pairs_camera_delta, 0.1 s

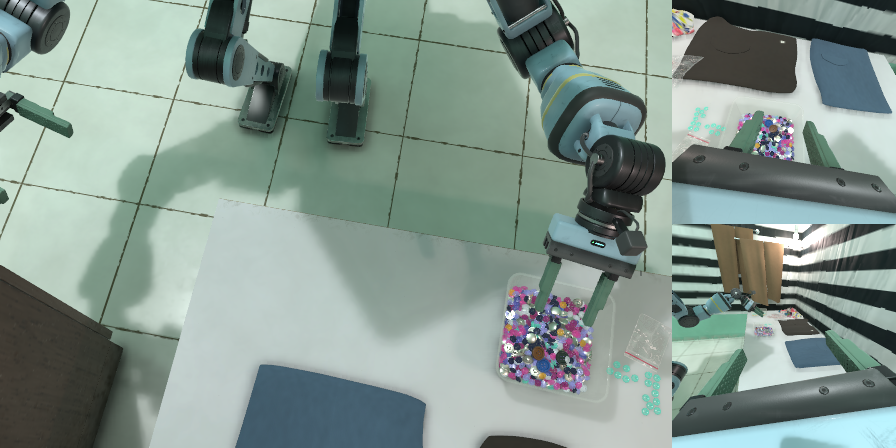R -371 -80 754, 91 41 -9, -39 72 -58, 110. L 316 117 854, -24 92 31, -95 -29 12, 56. Camera 1376, -1 -36 -93

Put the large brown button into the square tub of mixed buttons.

R: position x=+0 y=+0 z=+0 | L: position x=+2 y=-11 z=-7 rotation rx=-0.7 ry=-0.3 rz=+0.2
